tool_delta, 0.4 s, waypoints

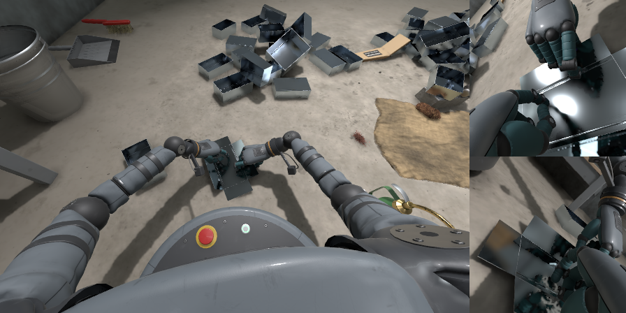R 41 634 308, -30 95 2, -94 -29 -20, 26, tips 16 18 107, 16 76 108, 6 43 74, -9 40 66, -21 39 60. L -87 622 330, 0 100 0, -80 0 -61, 0, tips 32 -78 94, 29 -110 121, 5 -40 64, -10 -38 59, -22 -37 55. Head -10 60. Camera 644, 0 87 50, 100 0 0

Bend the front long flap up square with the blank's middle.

R500500500500500500499t500500500i500500500m500500500r500500500l500500500 L500502523500500499500t500500500i500500501m500500500r500501500l500500500
